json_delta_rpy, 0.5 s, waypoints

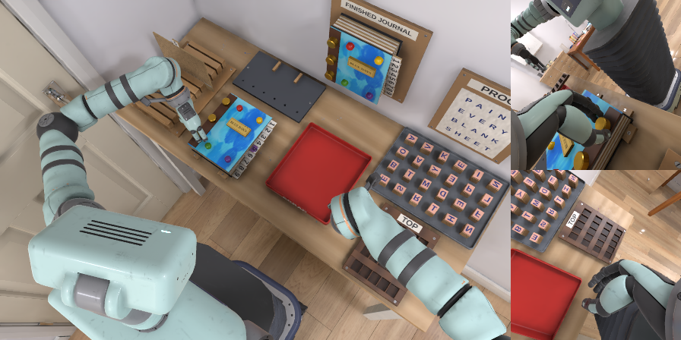R 392 -156 168, 28 65 -71, -28 -65 -70, 19, tips 12 24 104, 20 55 105, 5 56 105. L 422 285 63, 0 -1 -100, 35 94 -1, 22, tips 13 -22 104, 20 -56 105, 5 -56 105. Base. Camera 163 -223 1029, 24 29 -92, 54 -83 -12

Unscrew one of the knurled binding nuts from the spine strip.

{"right": {"position": {"x": -0.8, "y": 0.1, "z": 0.3}, "rotation": {"roll": 0.1, "pitch": 0.0, "yaw": 0.0}, "grip": 0.25, "thumb": {"thumb_x": -0.2, "thumb_y": -0.2, "thumb_z": 0.0}, "index": {"index_x": 0.2, "index_y": 0.5, "index_z": 0.3}, "middle": {"middle_x": 0.0, "middle_y": 0.2, "middle_z": 0.1}}, "left": {"position": {"x": -0.5, "y": 0.6, "z": -0.1}, "rotation": {"roll": 0.8, "pitch": 0.3, "yaw": 41.9}, "grip": 0.01, "thumb": {"thumb_x": 3.4, "thumb_y": -28.8, "thumb_z": -11.6}, "index": {"index_x": -1.6, "index_y": 14.3, "index_z": -4.8}, "middle": {"middle_x": -1.0, "middle_y": 13.0, "middle_z": -5.9}}, "base": {"forward": 0.1, "left": 0.0, "turn_left": 0.0}}
